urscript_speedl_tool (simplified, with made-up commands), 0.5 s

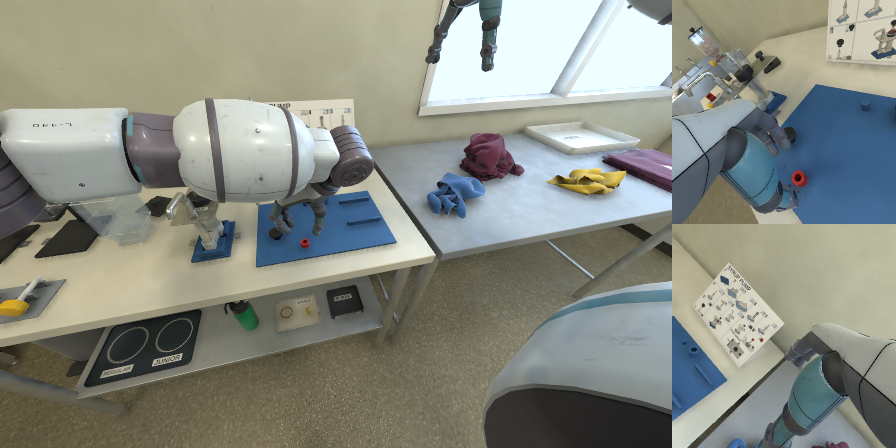R 279 70 631, 0 100 0, -54 0 84, 119, tips 21 -14 152, 30 130 154, 6 130 155. L -90 411 430, 0 100 -1, 98 0 -22, 55, tips 22 -20 153, 34 -96 154, 9 -96 154. Base. Camera 481, 0 68 73, 100 0 0

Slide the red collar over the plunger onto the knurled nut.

right: speedl(in_tool([0.000, 0.000, 0.000, 0.00, 0.00, 0.00]), a=5)
right: rq_move(0)
right: set_thumb([0.000, 0.000, 0.000])
right: set_index([0.000, 0.000, 0.000])
right: set_middle([0.000, 0.000, 0.000])
left: speedl(in_tool([0.001, 0.003, 0.052, 0.00, 0.00, 0.00]), a=5)
left: rq_move(175)
left: set_thumb([0.001, -0.021, 0.000])
left: set_index([0.000, 0.021, 0.000])
left: set_middle([0.001, 0.020, 0.000])
set_base([0.000, 0.000, 0.000])
